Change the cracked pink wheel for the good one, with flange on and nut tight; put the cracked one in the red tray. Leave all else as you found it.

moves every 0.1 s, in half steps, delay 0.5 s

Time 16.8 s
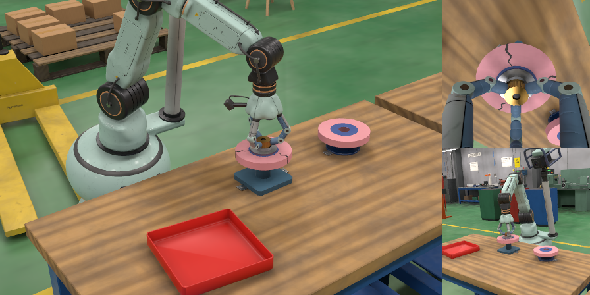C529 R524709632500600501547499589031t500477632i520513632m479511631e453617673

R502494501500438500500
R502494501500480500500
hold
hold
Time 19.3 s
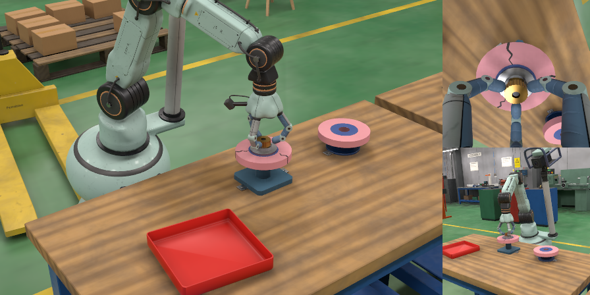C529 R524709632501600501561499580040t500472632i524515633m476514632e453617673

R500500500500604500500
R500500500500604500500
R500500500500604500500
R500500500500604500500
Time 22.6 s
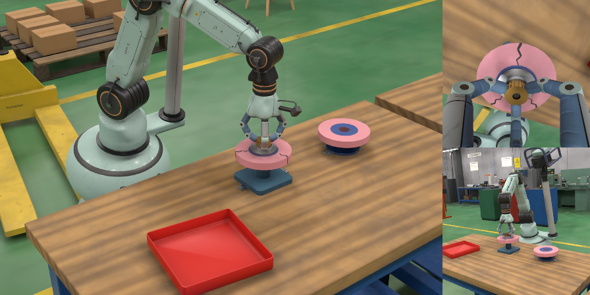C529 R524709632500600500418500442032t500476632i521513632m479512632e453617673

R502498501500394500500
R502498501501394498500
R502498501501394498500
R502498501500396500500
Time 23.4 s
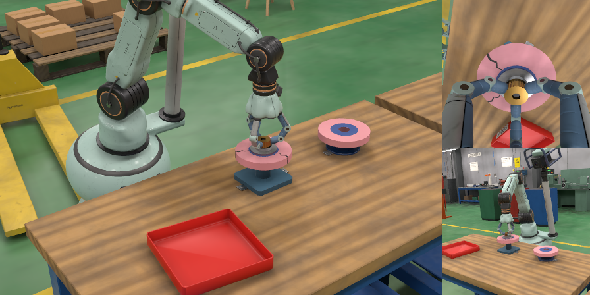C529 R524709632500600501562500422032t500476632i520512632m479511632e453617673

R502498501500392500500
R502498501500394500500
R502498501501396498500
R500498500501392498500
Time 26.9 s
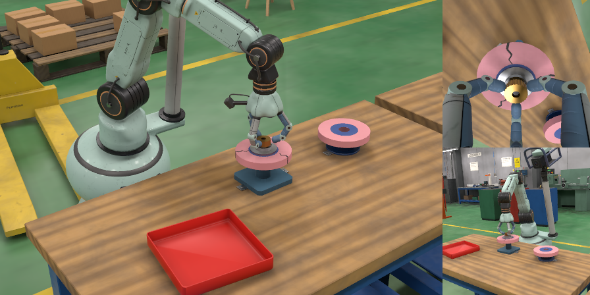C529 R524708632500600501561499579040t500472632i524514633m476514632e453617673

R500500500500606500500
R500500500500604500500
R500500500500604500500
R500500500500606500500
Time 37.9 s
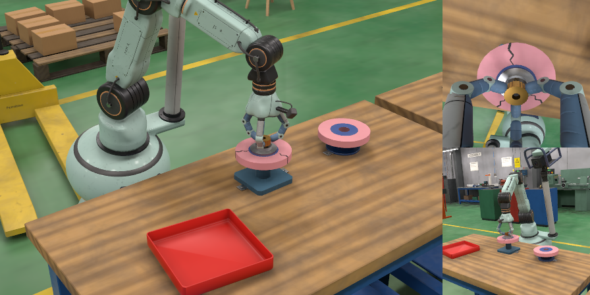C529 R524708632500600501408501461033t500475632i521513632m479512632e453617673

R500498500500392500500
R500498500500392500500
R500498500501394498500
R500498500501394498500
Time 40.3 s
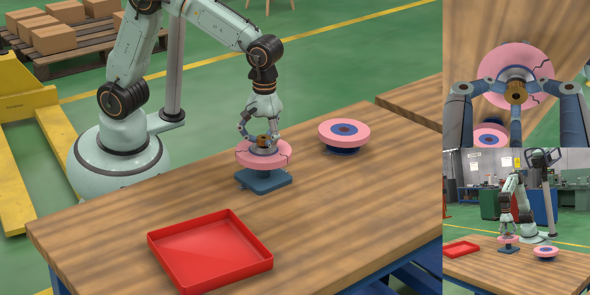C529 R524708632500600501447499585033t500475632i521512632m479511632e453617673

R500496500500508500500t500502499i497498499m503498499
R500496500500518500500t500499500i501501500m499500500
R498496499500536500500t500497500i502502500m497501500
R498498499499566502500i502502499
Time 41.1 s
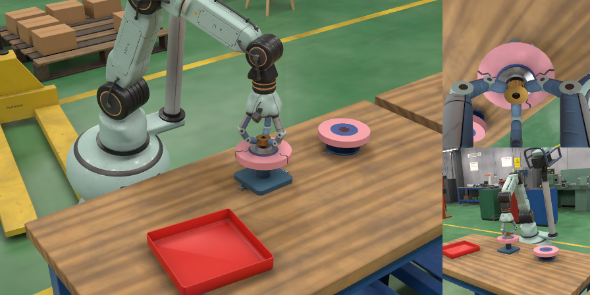C529 R524707632500600501431500573034t500475632i522512633m479512633e453617673

R500500500500606500500
R500500500501602503500i500501501
R500500500501604503500
R500502500500604500500
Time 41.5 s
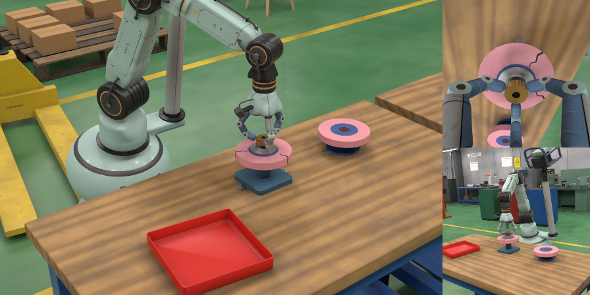C529 R524707632500600500486500599039t500472632i524513632m476513633e453617674

R500500500500604500500
R500500500500604500500
R500500500500604500500
R500500500500606500500
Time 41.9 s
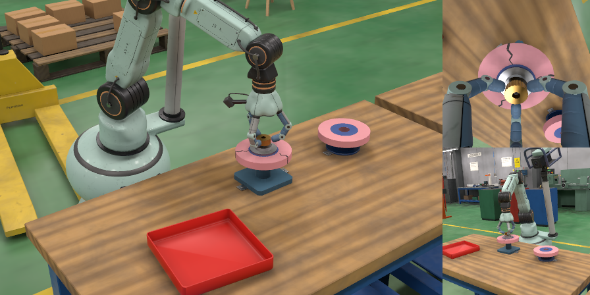C529 R524707632500600500561500579040t500472632i524514632m476514633e453617673

R500500500499604502500
R500502500499602502500
R500502500500604500500
R500500500500606500500
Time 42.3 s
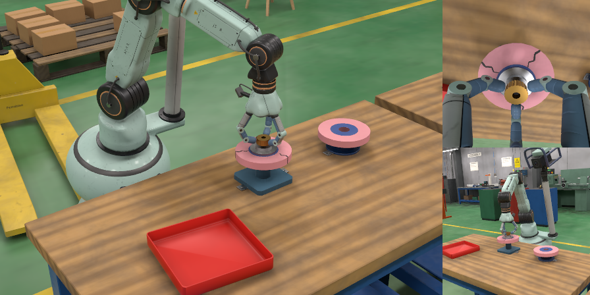C529 R524707632500600501599500513041t500472632i524514633m475514633e453617673

R500500500500604500500
R500500500500604500500
R500500500500606500500
R500500500500604500500
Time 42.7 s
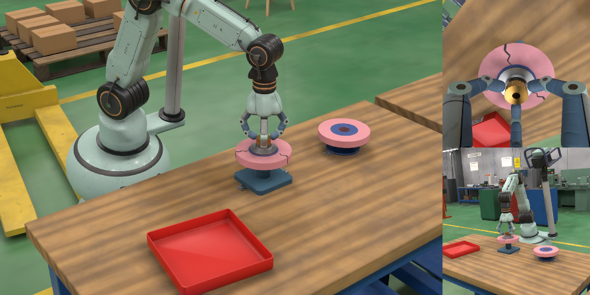C529 R524707632500600500579500438041t500472632i524514633m475514633e453617673

R500500500500602500500
R500500500500604500500
R500500500499604502500
R500500500499604502500
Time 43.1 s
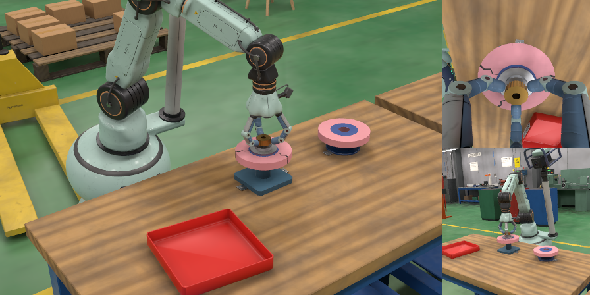C529 R524708632500600500510500401041t500472632i524515633m475514633e453617673

R500502500500604500500
R500502500500604500500
R500500500500598500500
R500500500500560500500
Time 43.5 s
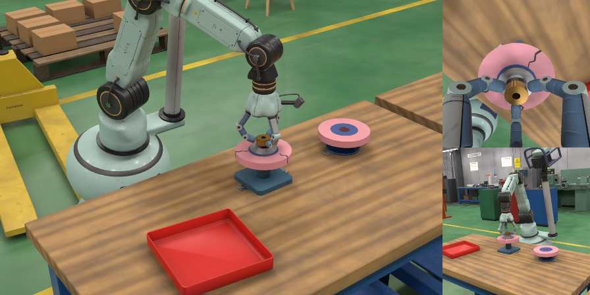C529 R524708632501600501437501423041t500472632i524515633m475514633e453617673

R500500500500520500500
hold
hold
Rt500505501i496497500m505498500
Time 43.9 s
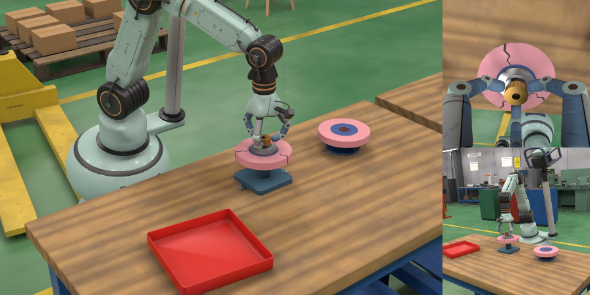C529 R524708632500600501400500491041t500472632i524515633m475514633e453617673

R500500500500496500500
R500500500500492500500t500505500i496497500
R500500500500482500500t500500499i498499499m502499499
R498500499500448500500t500504497i493496496m507496496
R498500499500414500500t500507495i488493492m512493492
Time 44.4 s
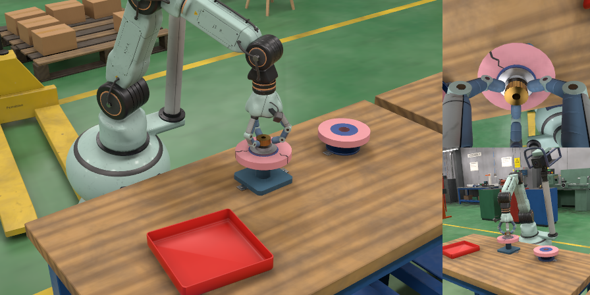C529 R524708632501600501402500518041t500472632i524514633m475514633e453617673

R500500500500398500500t500509495i488492492m513493492
R500498500500394500500m512494493
R500498500500392500500t500508496
R500498500501394498500
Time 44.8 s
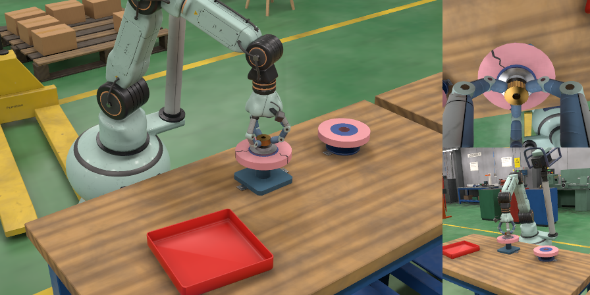C529 R524708632501600501401500511035t500475633i522513633m478513633e453617673

R500498500501394498500i490493494
R500498500500394500500
R500498500500394500500
R500498500501392498500
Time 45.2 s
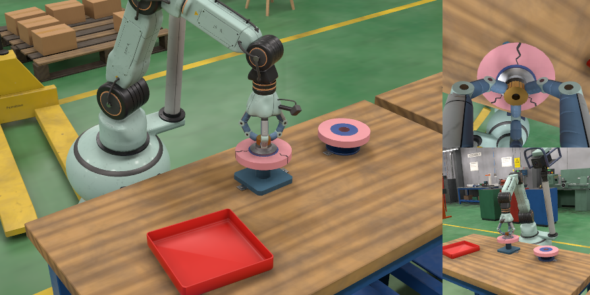C529 R524708632500600501418500442032t500476632i520512632m479511632e453617673

R500498500501394498500
R500498500500394500500
R500498500500392500500
R500498500501394498500
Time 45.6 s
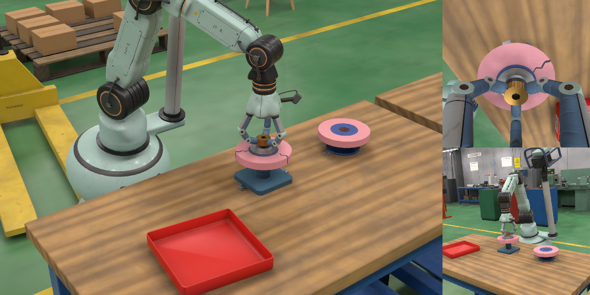C529 R524708632500600501485501401032t500476632i520512632m479511632e453617673

R500498500501394498500
R498498499500394500500
R500498500500392500500
R500498500501394498500
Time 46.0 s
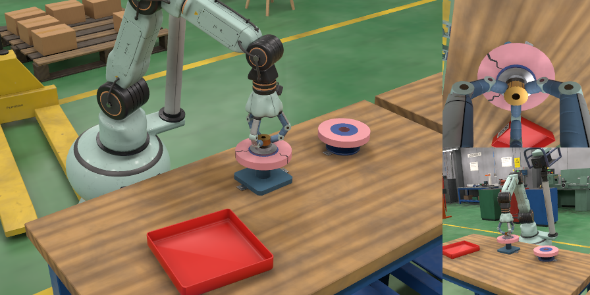C529 R524708632500600501562501421032t500476632i520512632m479511632e453617673

R498498499501394498500
R500498500500392500500
R500498500500394500500i490492493
R500498500501396498500
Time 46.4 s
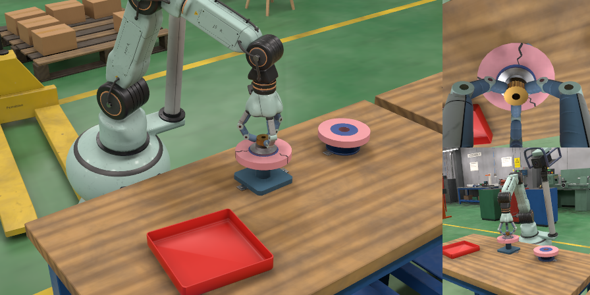C529 R524708632500600501599500490032t500476632i520512632m480512632e453617673

R500496500501392498500
R500496500500394500500
R500496500500394500500
R500494500501394498500
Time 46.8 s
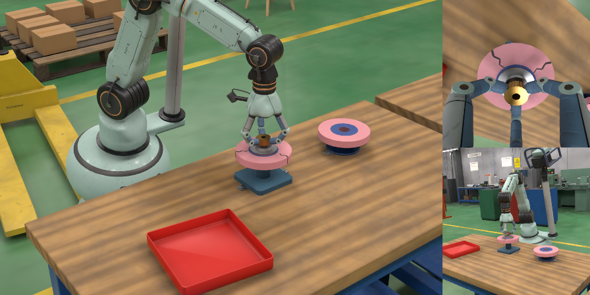C529 R524708632500600501575500566032t500476632i520512632m479512632e453617673

R500494500501394498500
R498496499500400500500
R500500500500436500500
R500500500
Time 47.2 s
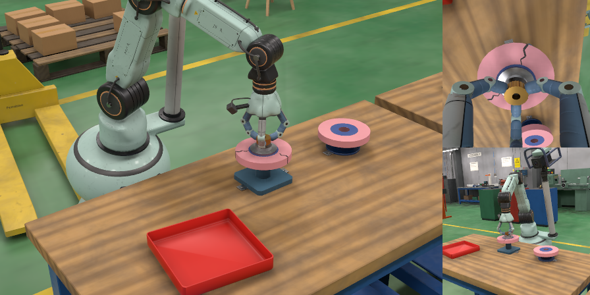C529 R524708632500600501506499600032t500476632i520512632m480512632e453617673

Rt500506497i492493495m509495495
Rt500505497i494494496m507496496
R500498500
R500490500
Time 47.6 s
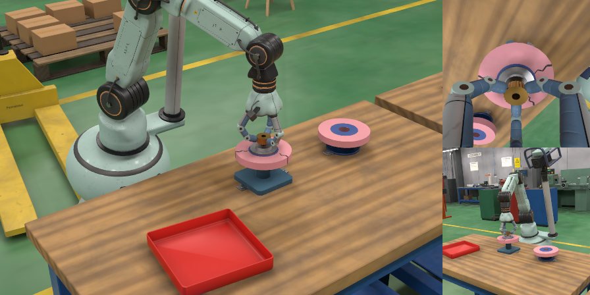C529 R524707632500600500433500574032t500476632i521512632m480512632e453617673

R496480498498500499500i493495496
R481470493
R462466487500504500500
R433474477500514500500t500506497m507495496
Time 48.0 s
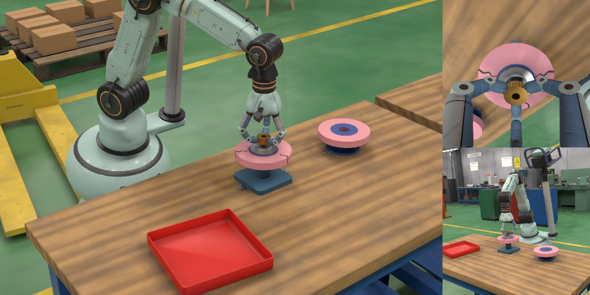C529 R524707632500600501426500568032t500475632i521511632m480512632e453617673

R410490471499522502500t500507497i491494495m508494495
R403496467500530500500t500508496i490494494m510494494
R403498467500534500500i489493493
R405500466501536503500m510494494
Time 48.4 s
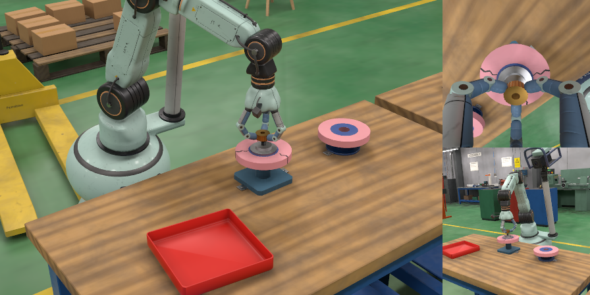C529 R522703631500600500426500568032t500475632i521511632m480512632e451616675

R413504470501536503500
R418522472499536502500
R428544475499536502500
R450572483499536502500
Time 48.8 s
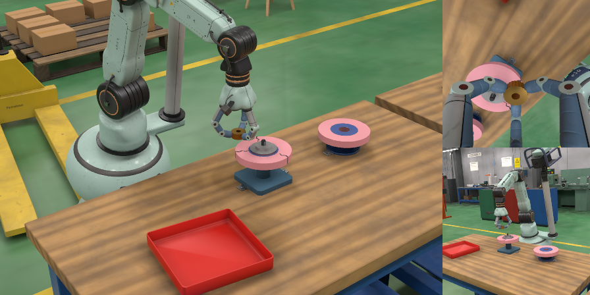C529 R505700625501600500438501578032t500475632i521511632m480511632e440612679

R472592489499532502500
R486602496499524502500
R496600498500516500500
R500582500
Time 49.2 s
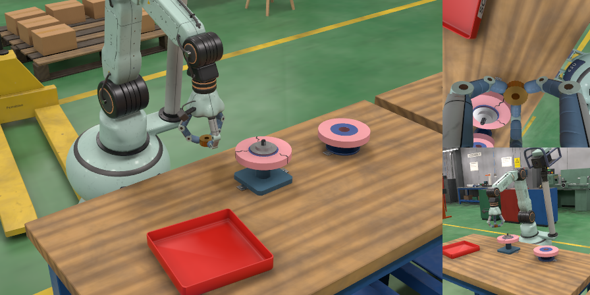C529 R485702619501600500462500592032t500475632i521511632m480511632e434610684

R502562501
R501538503
R499522502
hold
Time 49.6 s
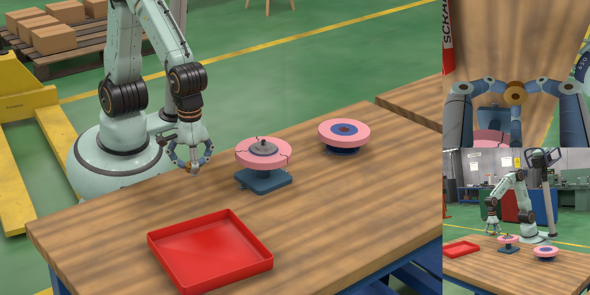C529 R477721616500600500484500599032t500475632i521511632m480511632e438612678

R500502500
hold
hold
Rt500507497i492495496m508495496
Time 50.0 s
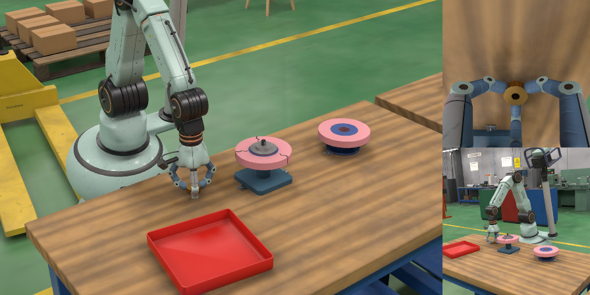C529 R477735616500600500488500599032t500475632i521511632m480511632e442615671

R500496500t500502499i497498499m503498499
R500488500t500499500i501500500m499500500
R500476500t500497500i503501500m497502500
R501454498t500495500i504502499m496503499
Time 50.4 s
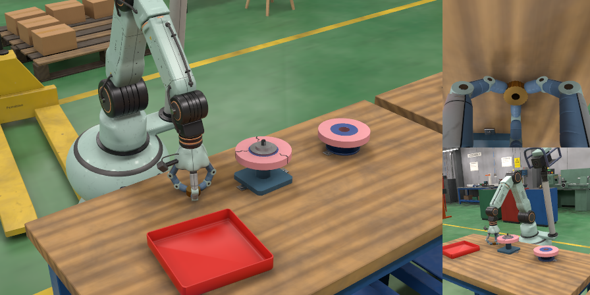C529 R477737616500600500487500599032t500475632i521511632m480511632e443615670

R501432498500498500500t500493501i506504500m494504500
R500414500500492500500t500496500
R504402502500486500500
R517396506500482500500i501501500
R536406513502480501500i500501500
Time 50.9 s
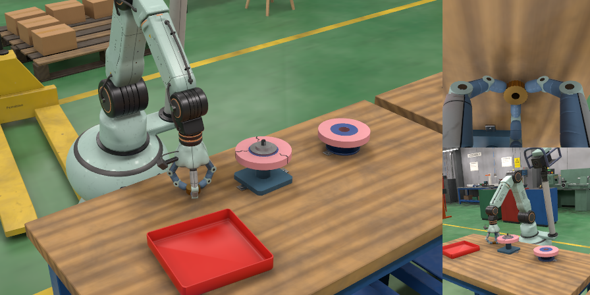C529 R477734616500600500487500599036t500473632i522512633m478512632e442614672

R563432521501478503500
R584464528500476500500
R597484533500476500500
R601496534500478500500
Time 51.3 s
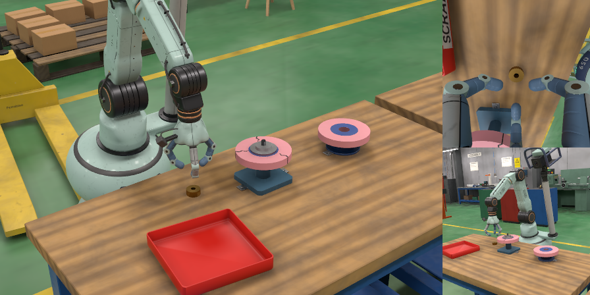C529 R478716616501600500482501598048t500468632i528515632m473515632e436611681

R605500534501482498500
R601504534501486498500
R593518533501490498500
R580532527
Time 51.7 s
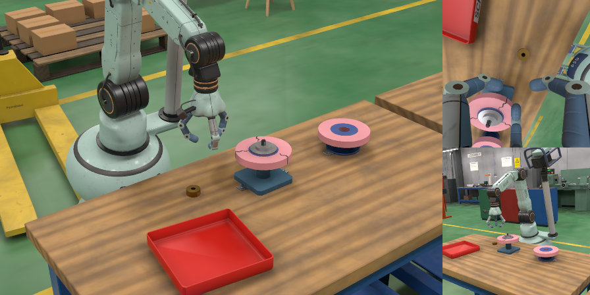C529 R490700621500600499466501594048t500468632i528516632m472516632e435611683

R550544517
R517550506
R502540501
R498524499
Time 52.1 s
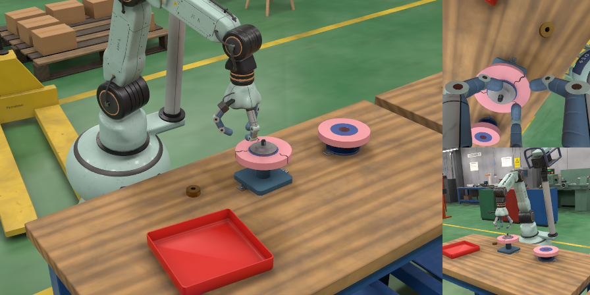C529 R513700628500600499453500588048t500468632i527516632m472516632e445614677

R498512499
hold
R500500500
hold
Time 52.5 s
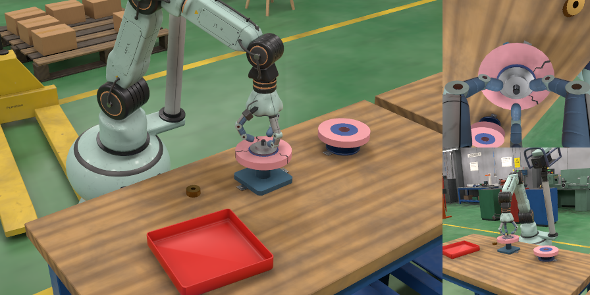C529 R524709632500600500451500587048t500468632i527516632m472516632e453617673

Rt500504500i496498500m505498500
hold
Ri496498500
Ri496497500m499500500
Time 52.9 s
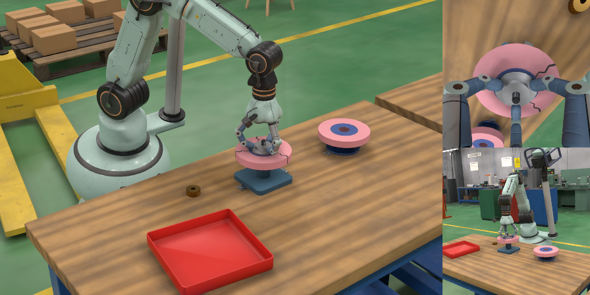C529 R524712632500600500451500587048t500468632i527516632m472516632e454618673

Rt500504499i497498498m503498498
Rt500509497i491494495m510494495
Rt500513494i486492491m516491491
Ri485491490m517490490
R500496500t500510495i487492492m514492492
R500486500t500508496i490494494m510493494
R500472500i490494495m510493495
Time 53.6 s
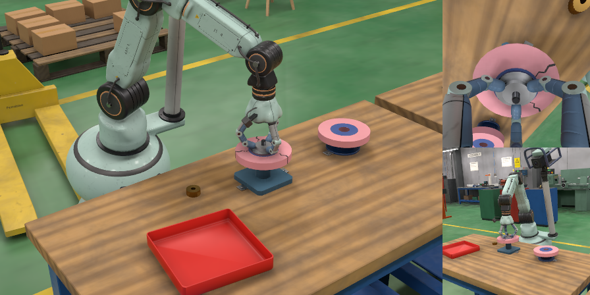C529 R524712632500600500451501587040t500472632i524514632m475514632e454618673

R500450496
R501436483t500510495i488494494m512493494
R508448446500502500500t500511494i486492492m514491491
R513470411502504501500t500512493i485492491m516491490
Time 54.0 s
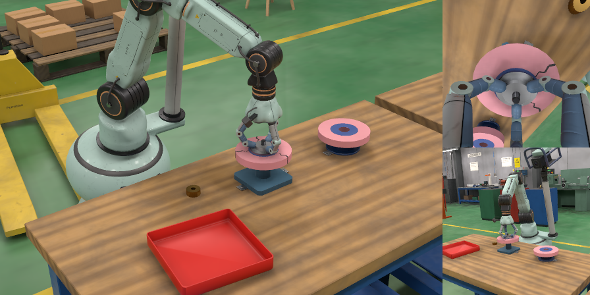C529 R524712632500600500451501587038t500473632i523513632m477514632e454618673

R515488392502508501500
R514496390500512500500m515491491
R513498393498516499500
R515504394497518501500
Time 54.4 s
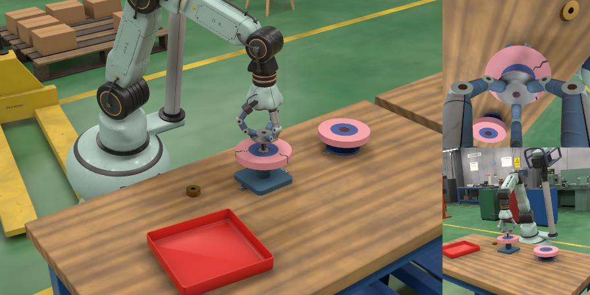C529 R524701629501600499451501587038t500473632i523514632m476514632e452617674

R514522400497518501500
R513546411498518499500
R508574442498518499500
R505596471498516499500
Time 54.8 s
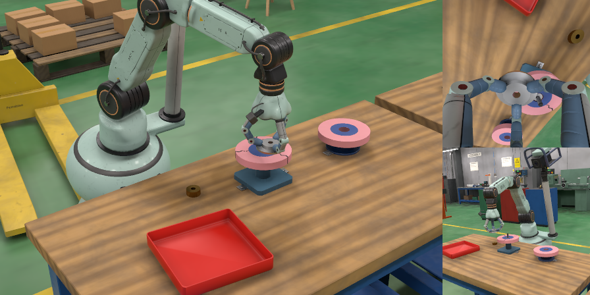C529 R527698606500600501458499591038t500474632i523514632m477514632e460624663

R504602491498510499500
R501602498500506500500
R499584502500504500500
R499564502
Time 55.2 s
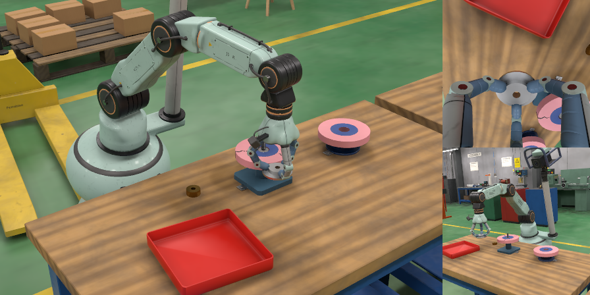C529 R530705585500600500471500596038t500474632i523514632m477514632e469638649

R499540502
R500520500
R500508500
hold
